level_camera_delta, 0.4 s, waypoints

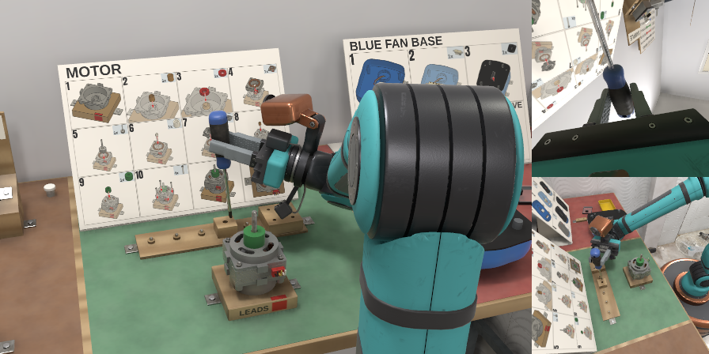R -65 471 962, -95 -17 26, -26 0 -97, 33. Camera 655, 1 49 87, 100 -2 0

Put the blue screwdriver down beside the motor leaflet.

R590490540491551484467
